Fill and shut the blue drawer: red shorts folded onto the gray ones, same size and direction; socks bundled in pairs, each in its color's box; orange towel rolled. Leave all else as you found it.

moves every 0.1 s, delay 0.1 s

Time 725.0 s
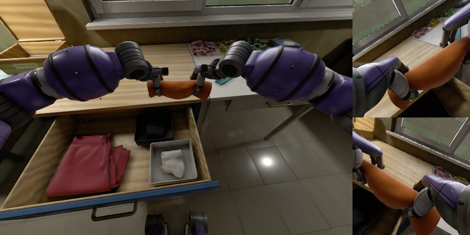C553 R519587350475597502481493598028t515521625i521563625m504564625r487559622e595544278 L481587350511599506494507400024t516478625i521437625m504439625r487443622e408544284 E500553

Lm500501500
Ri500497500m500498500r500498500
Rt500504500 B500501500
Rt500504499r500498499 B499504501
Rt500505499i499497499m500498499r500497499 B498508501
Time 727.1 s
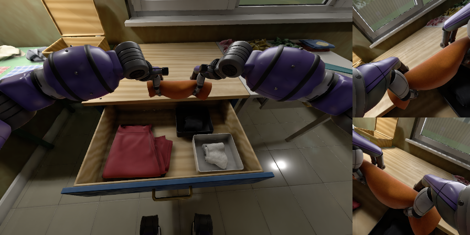C553 R519587350475597502480493598024t516522625i521561626m504561626r487556622e598544279 L481587350511599506494507400023t515477624i521438625m504440625r487444622e411544285 E500553

B491536506
B492535506
B492534506
B492532505
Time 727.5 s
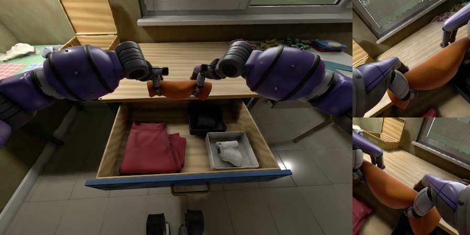C553 R519587350475597502480493598024t516522625i521561626m504561626r487556622e597544279 L481587350511599506494507400023t515477624i521438625m504440625r487444622e410544285 E500553

B493530505
B494527505
B494525504
B494522503
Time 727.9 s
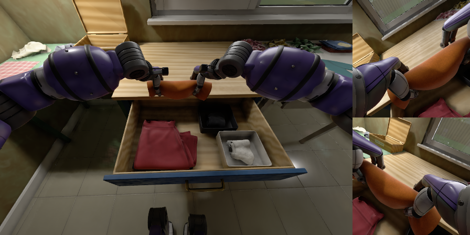C553 R519587350475597502481493598024t516522625i521561626m504561626r487556622e597544279 L481587350511599506494507400023t515477624i521438625m504440625r487444622e410544285 E500553

B495518503
B497514503
B498511502
B498508501
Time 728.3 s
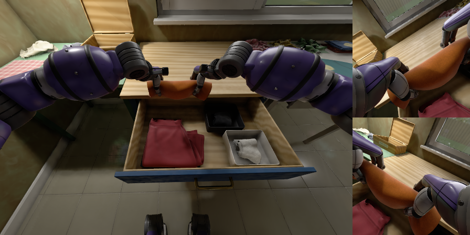C553 R519587350475597502481493598024t516522625i521561626m504561626r487556622e596544279 L481587350511599506494507400023t515477624i521438625m504440625r487444622e409544284 E500553

hold
hold
hold
hold
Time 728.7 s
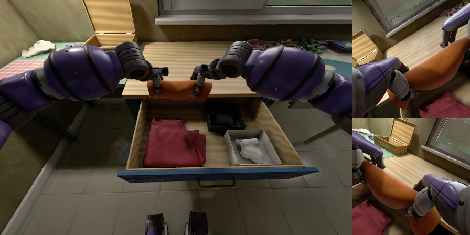C553 R519587350475597502481493598024t516522625i521561626m504561626r487556622e595544279 L481587350511599506494507400023t515477624i521438625m504440625r487444622e408544284 E500553

hold
hold
hold
R500508500502500500500 L500508500502500500500
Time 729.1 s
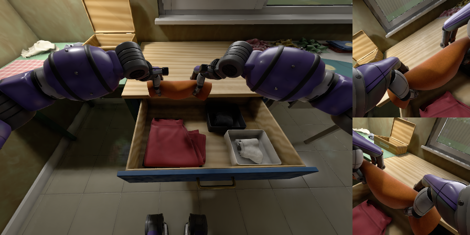C553 R519587350475597502480493598024t516522625i521561626m504561626r487556622e595544279 L481587350511599506494507400023t515477624i521438625m504440625r487444622e408544284 E500553

R499517500503501501500 L499517500504500500500
R499525500505501501500 L499525500505499500500t500498500
R499529501506502501500 L499529500506499500500
R499532501506502502500 L499532500507499500500
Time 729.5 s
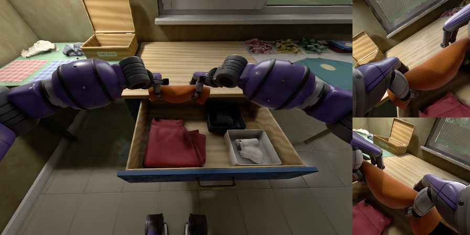C553 R518595351474596507482487598024t516522625i521561626m504561626r487556622e595548277 L481595350511599512495513401023t515477624i521438625m504440625r487444622e408548283 E500553

R499531501507502502500 L498531501507499499500e500518493
R499531502507502501500 L498531502507499499500e501517493
R499532503507502502500 L498532502507499500500e502520492
R499532504508502502500 L498533503508499500500e504522492
